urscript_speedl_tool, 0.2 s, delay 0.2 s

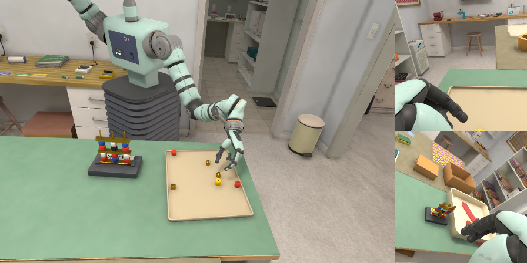R -502 62 917, 0 100 0, -56 0 -83, 81, tips 13 -10 103, 18 89 104, 3 90 105. L 120 471 567, -49 78 -38, -61 1 79, 18, tips 13 -18 105, 13 -60 105, 5 -36 62. Base. Camera 536, 5 53 85, 100 -9 0

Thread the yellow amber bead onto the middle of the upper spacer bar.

speedl(in_tool([0.000, 0.000, 0.000, 0.00, 0.00, 0.00]), a=5) # right
rq_move(0) # right
set_thumb([0.000, 0.000, 0.000]) # right
set_index([0.000, 0.000, 0.000]) # right
set_middle([0.000, 0.000, 0.000]) # right
speedl(in_tool([-0.008, -0.006, 0.001, 0.01, 0.03, -0.03]), a=5) # left
rq_move(197) # left
set_thumb([0.000, 0.000, 0.000]) # left
set_index([0.000, 0.000, 0.000]) # left
set_middle([0.000, 0.000, 0.000]) # left
set_base([0.000, 0.000, 0.00])
